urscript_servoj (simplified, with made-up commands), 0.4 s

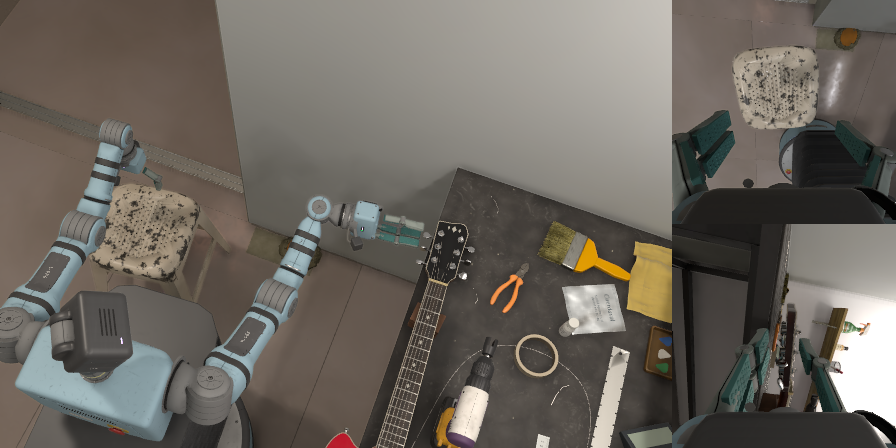R joints 61 10 44 -81 -80 -26, 556 -523 844, 6 -100 -2, 18 -1 98, 39. L joints 69 0 46 0 -115 0, 552 212 695, 0 0 -100, 0 -100 0, 120. Torso joints 62. Camera -211 -486 2397, 42 8 -90, 28 -96 4
right: servoj([1.0658, 0.1674, 0.7634, -1.4165, -1.4002, -0.4466])
right: rq_move(172)
left: servoj([1.2025, -0.0010, 0.8040, -0.0014, -2.0070, 0.0005])
left: rq_move(0)
set_torso([0.062])

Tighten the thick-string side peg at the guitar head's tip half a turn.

right: servoj([1.0255, 0.0673, 0.8654, -1.4813, -1.4815, -0.4991])
